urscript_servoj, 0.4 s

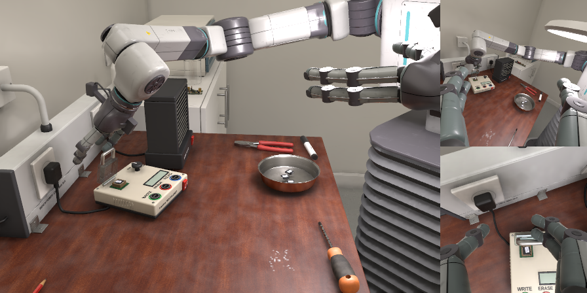R joints 85 40 -63 65 -146 92 -11, 765 -433 138, 28 -55 -79, -89 -46 0, 61, tips 0 -45 146, 12 34 147, -12 34 147. L joints 58 25 -13 100 119 -84 59, 588 69 384, -19 -98 -7, -97 17 20, 126, tips 0 75 145, 12 -74 147, -12 -74 147. Torso joints 181. Camera 1053 354 508, -57 -71 -42, -78 63 -1
servoj([1.4918, 0.7043, -1.1070, 1.1398, -2.5479, 1.6114, -0.1838]) # right
rq_move(131) # right
set_thumb([0.000, -0.045, 0.146]) # right
set_index([0.012, 0.034, 0.147]) # right
set_middle([-0.012, 0.034, 0.147]) # right
servoj([1.0062, 0.4414, -0.2289, 1.7525, 2.0794, -1.4665, 1.0350]) # left
rq_move(0) # left
set_thumb([0.000, 0.075, 0.145]) # left
set_index([0.012, -0.074, 0.147]) # left
set_middle([-0.012, -0.074, 0.147]) # left
set_torso([0.181])

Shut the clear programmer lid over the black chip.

servoj([1.4451, 0.6901, -1.1665, 1.2825, -2.5423, 1.6732, -0.0213]) # right
rq_move(179) # right
set_thumb([0.000, -0.028, 0.146]) # right
set_index([0.012, 0.025, 0.147]) # right
set_middle([-0.012, 0.025, 0.147]) # right
servoj([1.0071, 0.4412, -0.2291, 1.7518, 2.0792, -1.4666, 1.0351]) # left
